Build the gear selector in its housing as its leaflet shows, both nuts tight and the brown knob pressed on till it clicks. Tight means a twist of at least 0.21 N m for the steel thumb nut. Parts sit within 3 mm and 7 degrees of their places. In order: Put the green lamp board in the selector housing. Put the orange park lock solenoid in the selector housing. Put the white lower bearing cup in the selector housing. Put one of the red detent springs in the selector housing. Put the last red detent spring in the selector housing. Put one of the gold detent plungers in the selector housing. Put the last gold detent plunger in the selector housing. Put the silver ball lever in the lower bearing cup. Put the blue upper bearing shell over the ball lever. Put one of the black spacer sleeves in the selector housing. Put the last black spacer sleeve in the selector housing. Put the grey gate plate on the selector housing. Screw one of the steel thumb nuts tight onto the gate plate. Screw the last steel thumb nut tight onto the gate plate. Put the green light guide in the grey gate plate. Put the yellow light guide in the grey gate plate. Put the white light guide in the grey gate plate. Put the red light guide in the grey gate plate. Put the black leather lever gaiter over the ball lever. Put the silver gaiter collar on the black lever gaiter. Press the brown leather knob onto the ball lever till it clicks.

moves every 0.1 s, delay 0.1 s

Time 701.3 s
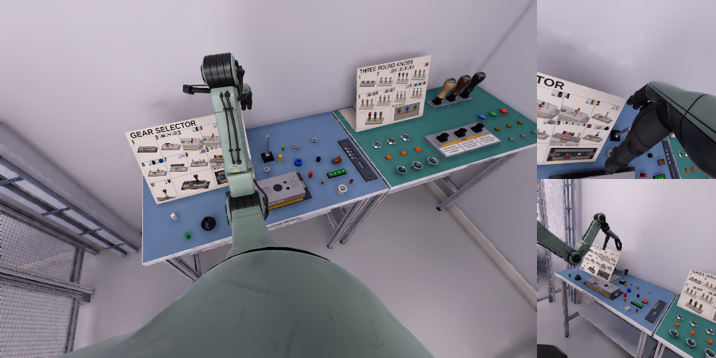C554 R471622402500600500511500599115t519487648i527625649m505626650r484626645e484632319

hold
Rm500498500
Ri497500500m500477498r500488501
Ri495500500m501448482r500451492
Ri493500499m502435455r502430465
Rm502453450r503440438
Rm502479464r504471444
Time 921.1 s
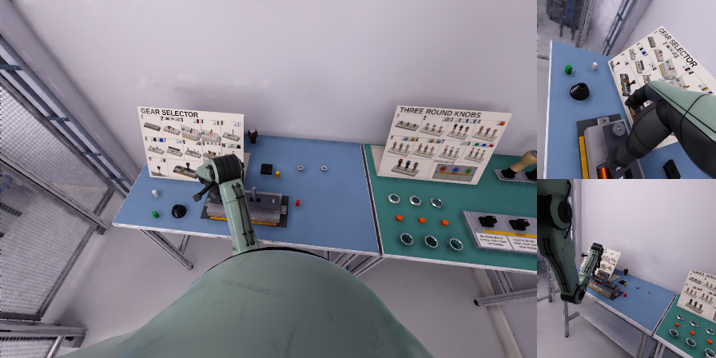C554 R448671361500600500437500577107t519494649i530618650m508621650r486549580e492661273

R501504501t500510500i500490500m500489500
R501504501t500510500i500490500m500489500
R500504500t500510500i500490500m500489500
R500504500t500511500i500490500m500489500
R500504500t500510500i500490500m500489500
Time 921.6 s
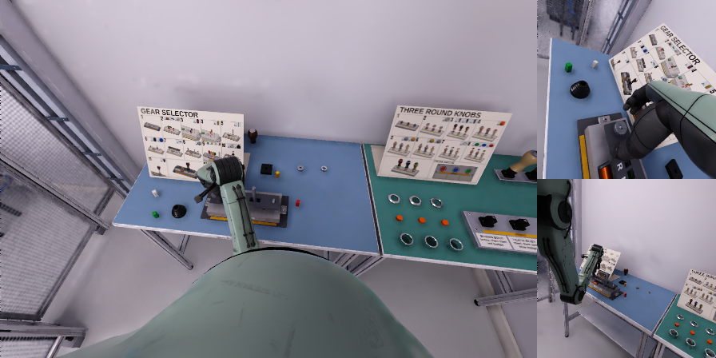C554 R448674361500600500437500577074t520511649i530602650m508604650r486549580e492662272

R500504500500500501500t500509500i500490500m500489500
R501504500t500509500i500489500m500489500
R501504500t500509500i500493500m500489500
R500504500t500507500i500494500m500495500
Rt500503500i500496500m500496500
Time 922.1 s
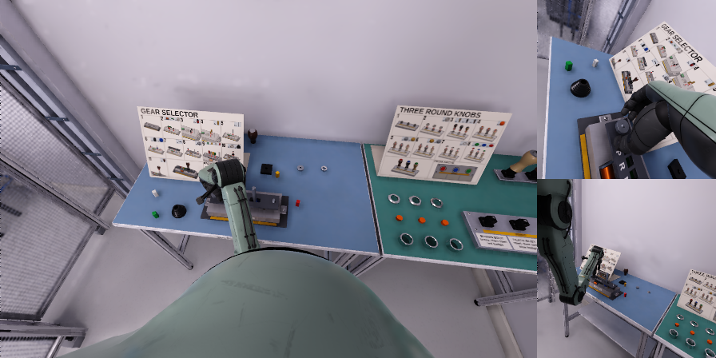C554 R448676361499600499437500577043t519525649i530587650m508587650r486549580e493662270

Rt500500499
Rt500506499i500495499m500495499r500500498
Rt500501500i501500500m500499500r500499500
Rr500500501
Ri500502500r500500501
R501500500
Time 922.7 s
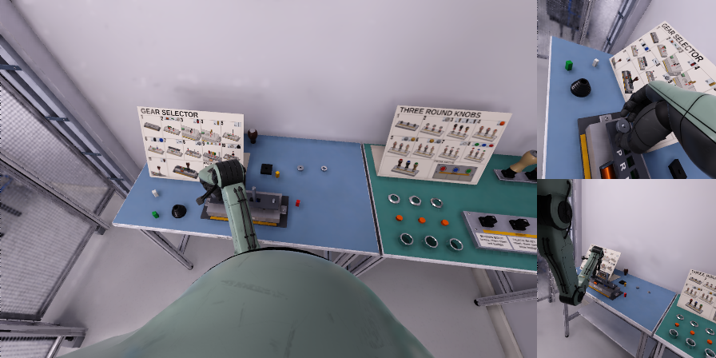C554 R448676361499600500437500577036t519528649i531584650m508584650r486548580e493662270

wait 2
Rt500501500m500499500
Rt500505500i500496500m500496500
Rt500506500i500495500m500495500
Rt500505500m500495500
Rt500501500i500495500m500495500
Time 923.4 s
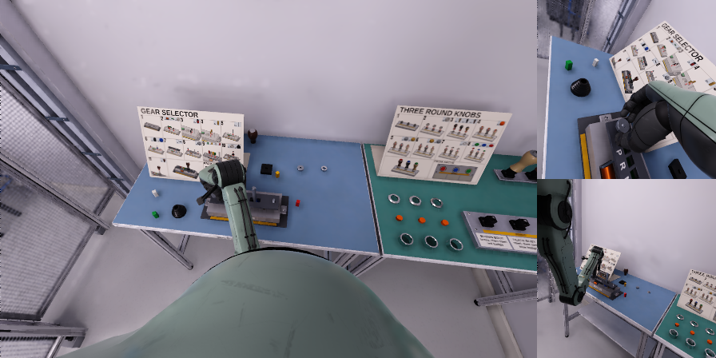C554 R449676361499600500437500577030t519532649i530581650m508581650r486548580e493662270

Rt500499500i500495500m500495500
Ri500495500m500495500
Ri500499500m500495500
Ri500501500m500494500
Rt501508499i500496499m500497499r500500499
Rt502519495i499490497m499493496r500500497
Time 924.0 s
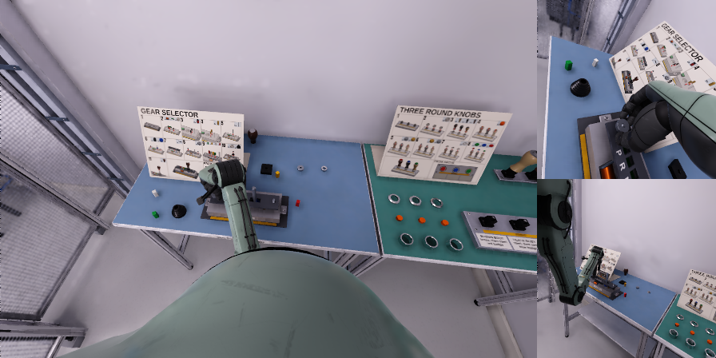C554 R449676361499600500437500577025t519531649i531577650m508573651r486548580e493662270

R501500499500507500500t503529491i498485495m499488493r500500496
R500500500500519500500t502521494i498489497m499490495
R500499500500526500500m500492496r500500496
R500499500501527500500
R501500500501527499500t506519495i498491497m499490496r500500497
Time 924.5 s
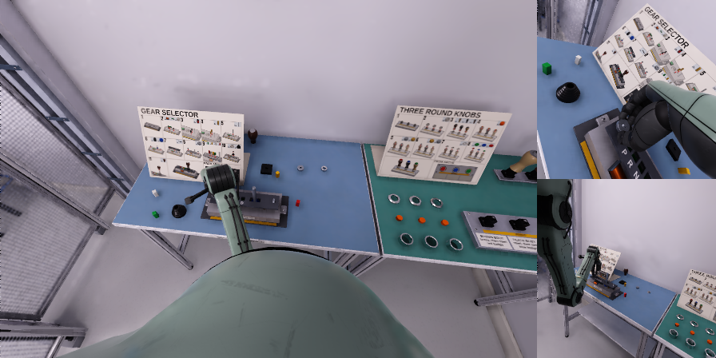C554 R449676361499600500461500592020t516534648i531574650m508573650r486548575e492663267

R501499500500527499500t508522493i498490496m499488495r500501497
R501499501500528500500t510525492i498488496m499487494r500501497
R499499500500528500500t510522493i498488496m500492496r500501497
R498499500499527500500t511525493i497487496r500501497
R497499501499527500500t513526491i496485494m499493497
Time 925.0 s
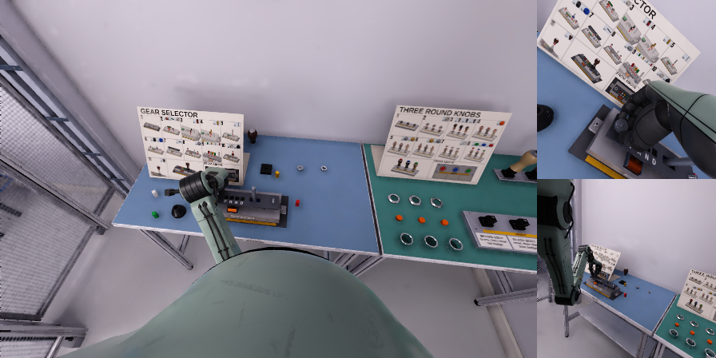C554 R449676361499600500513500599016t513536647i532574650m508568648r486550570e488663266

R497499501500520499500r500501498
R496499501500509499500t516526491r500502499
Ri498485495m500496499
hold
Rt518525491i497484494m500497499
R495499502500508501500
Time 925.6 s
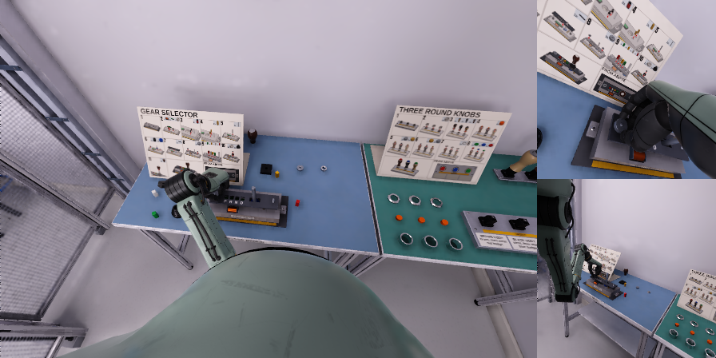C554 R449676361500600500536500593013t512538647i531574650m507566647r486552568e484661269

R495499502500521501500
R495499502500521500500t519525491i498483494
hold
Rt522524491i497482493
hold
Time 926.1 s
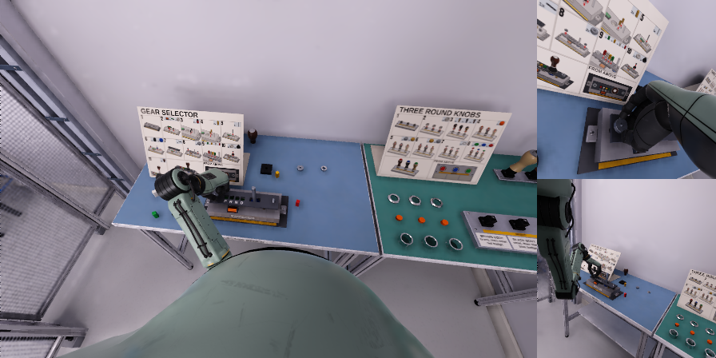C554 R450676361500600501557499582011t510540646i531574650m507565647r486552568e481660272

Rt523524491m500499500
R494498504
R499501501500500500500
R498501501t510522493i499486496m500496498
hold
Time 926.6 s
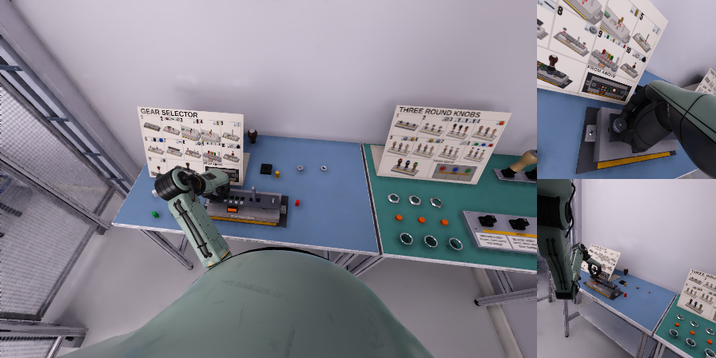C554 R450677360500600501557499582010t514540646i530574649m507564647r486552568e481660272

hold
Rt509523493i498482495m500496499
hold
Rt507514496i498488496m500498499
Rt502502499i499498499m500500499
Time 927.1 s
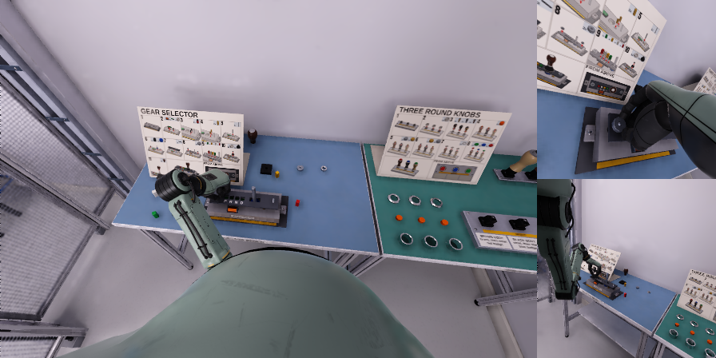C554 R451676360501600501558499582003t511544646i531573650m507560645r486552568e481660272

Rt501498500i499501500m500501500
Ri500502500m500502500
Rt503499500m500502500
Rt503499500i500501499m500503500
Rt504496500i500504499m500505500
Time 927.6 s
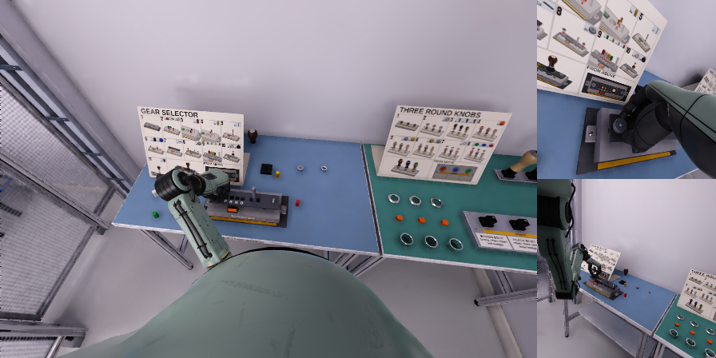C554 R450676360500600501557499582009t509541646i530576650m507561645r486552568e481660272

Rt507490502i500508500m500515503r500498504
Rt511486503i500510500m500519504r500497507
Rt512486502i500506500m501519504r500497508
Rt507492501i500501500m501509502r500499507
Rt503497501r500499505
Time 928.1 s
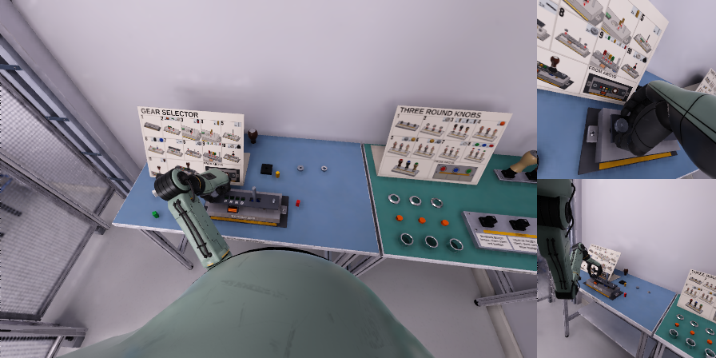C554 R450677361500600501557499582040t520526648i530585650m508583649r486549575e481660272

hold
Rt498504500r500500502
Rt498502500m500501500
Rt498507499i500498500m500498500r500501500
Rt500509498i500496499m500497499r500500497
hold
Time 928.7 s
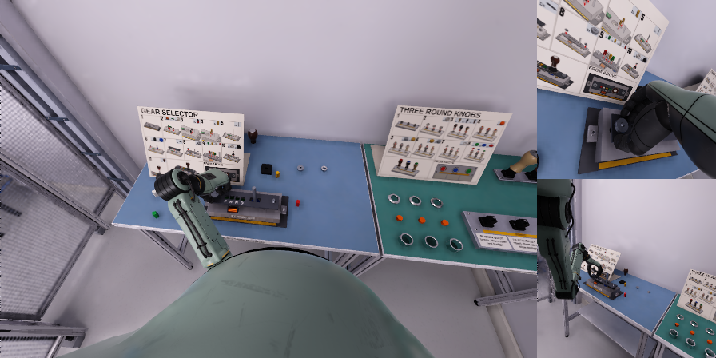C554 R450677360500600501557499582040t520525649i530585650m508584649r486549580e481660272

Rt501509498r500500496
R500499502500498500500t501501500i500503500m500503501r500500499
R498498504500492501500t501501501i500503501r500500503
R500500500500501500500
R502502497r500500503
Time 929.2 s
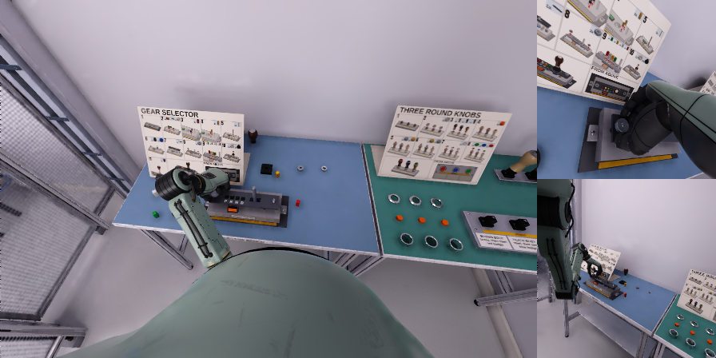C554 R449676361500600500552500585037t519528648i530583649m508584649r486549577e482660271

hold
hold
Rt499498500
Rt499501500i500498500m500499500
Rt499505500i500495500m500496500
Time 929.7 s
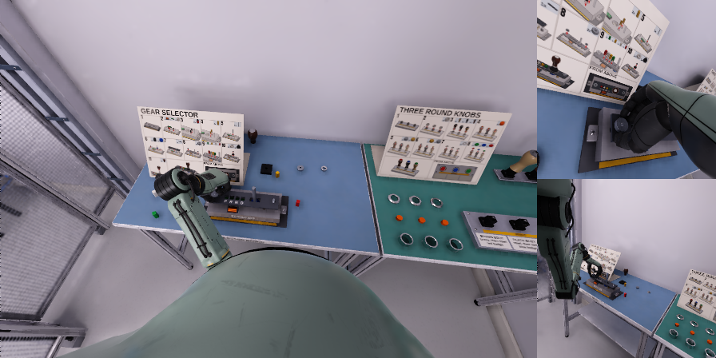C554 R450676360500600500556500583036t520529649i530584650m508584650r486549579e481660272

Ri500495500
Rt500506500i500495500m500496500
Rt500506500i500495500m500496500
Ri500495500m500496501
Rt500501499i500500499m500496500
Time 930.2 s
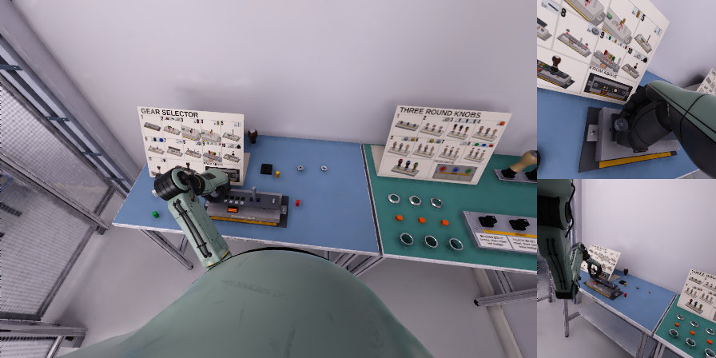C554 R449676360500600500556500583027t519533649i531578650m508579650r486549579e481660272

Ri500500499m500495500
Rm500494499
R500501500500507500500m500495500
R500501500500516500500t500501500i500501500m500495500
R500501501500520500500m500496500
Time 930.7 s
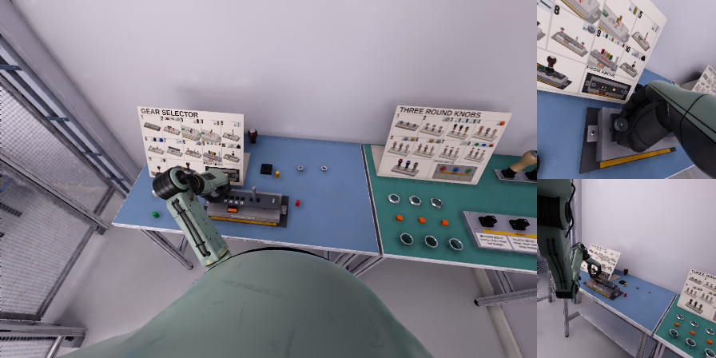C554 R450676360500600500563500578023t519532649i531578650m508571650r486549579e480660272

R500502502500520500500m500495500
R500502502501513499500m500495500
Rt503511498i499496499m500497498r500500499
Rt505523494i499491498m499493496r500500496
Rt506533489i498486496m499489493
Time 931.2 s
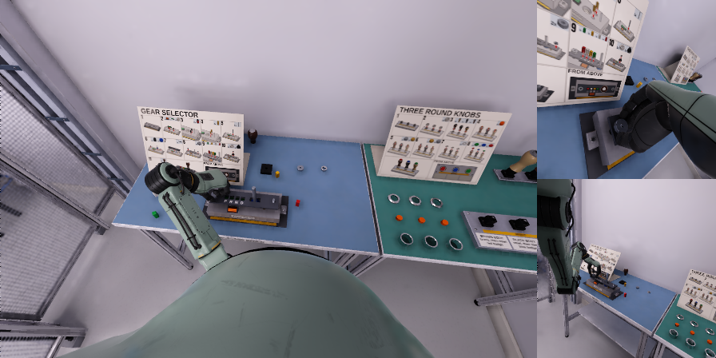C554 R450676360500600501579499562021t517532649i530577649m508567650r486549579e476657277

R500502502500500500500t506530490i499490497r500500496
Rt506529490i499489497m499487494r500500497
Rm499488494r500500497
Rr500501497
Ri498488496m500493497r500501497
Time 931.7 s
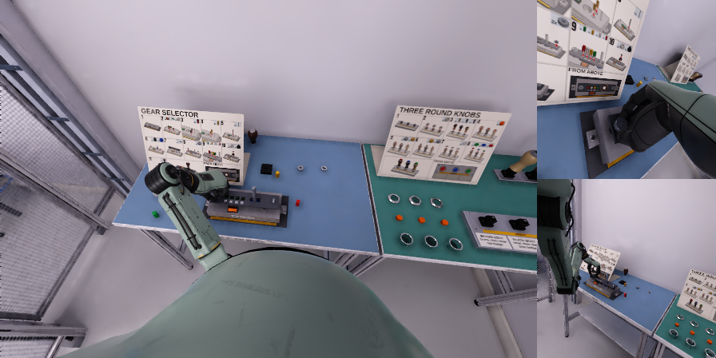C554 R450677360500600500579500561015t518535648i531575649m507563648r486549573e476657277

hold
Ri497487496r500501497
R500501501500500500500
hold
Rm500494497r500501498
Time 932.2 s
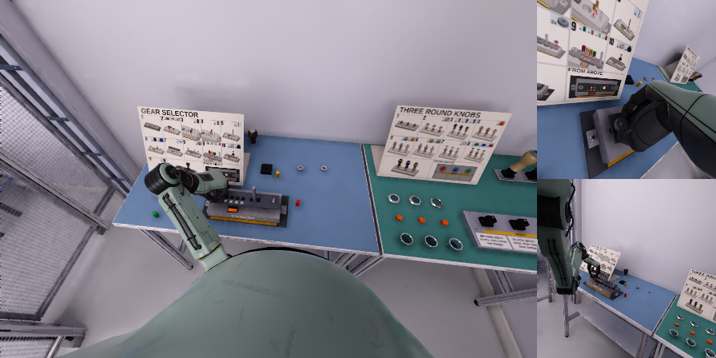C554 R450677360500600501579500561014t518536648i530576649m507562648r486550569e476657277

hold
R500500500
hold
hold
Rt504527491i498485495m500495498
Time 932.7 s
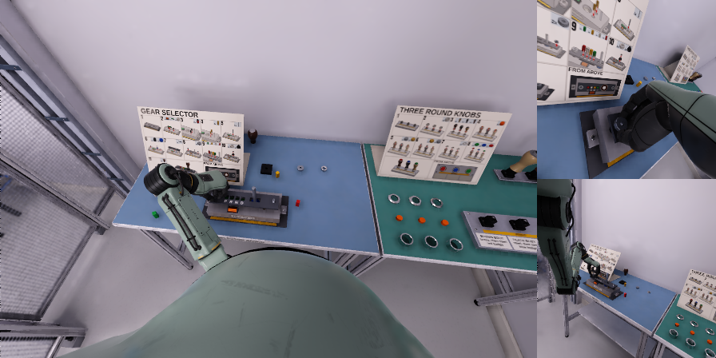C554 R450677359500600501579499561014t518537648i530577650m507562648r486551567e476657276

hold
Rt502514497i499492498m500497499
Rt500499500i499500500m500500499
hold
Ri500501500m500501500
Rt500500499i500501500m500501500
Ri500501500m500502500
Rt500496500i500505500m500506500r500500501
Rt501492501i500510500m500515501r500498506
Rt501492501i500512500m501521501r500497508
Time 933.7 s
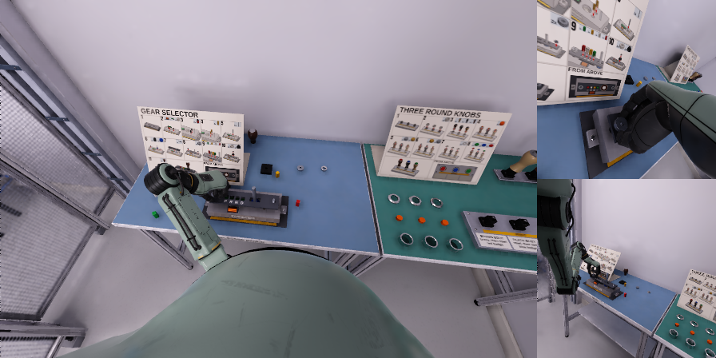C554 R450677359500600501579500561023t518532648i531581650m507567648r486551568e476657276

Rt501496500i500510499m501518501r500497508
Rt501500500m501507501r500499506
Ri500499500r500500504
Ri500495501m500498501r500501503
Rt500501500i500494501r500500502
